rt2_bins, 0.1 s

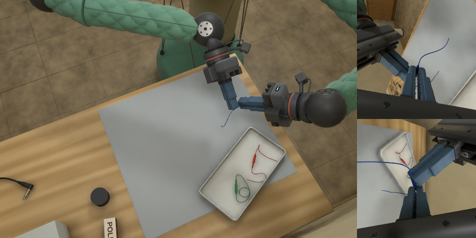R 670 391 143, 55 66 -51, 15 52 84, 3. L 651 416 142, 6 -85 -52, 15 52 -84, 6. Camera 1091 463 914, -37 -21 -90, -48 88 -1

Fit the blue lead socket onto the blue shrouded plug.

0 128 128 128 128 128 128 214 128 128 128 128 128 128 255
